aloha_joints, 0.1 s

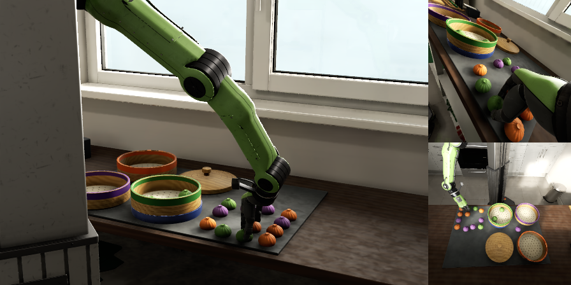R joints -47 41 39 44 62, -10 -543 33, 5 15 -99, 94 -33 0, 21, tips 15 21 124, 15 70 125, 6 43 72, -10 41 64. Torso joints 911. Camera -1253 105 668, 88 -39 -28, -41 -91 1
[-0.821, 0.719, 0.675, 0.774, 1.079, 0.22, 0.015, 0.021, 0.124, 0.015, 0.070, 0.125, 0.006, 0.043, 0.072, -0.010, 0.041, 0.064, 0.911]

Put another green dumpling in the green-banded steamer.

[-0.855, 0.744, 0.711, 0.776, 1.110, 0.06, 0.015, 0.026, 0.123, 0.016, 0.064, 0.125, 0.006, 0.043, 0.069, -0.010, 0.041, 0.061, 0.912]
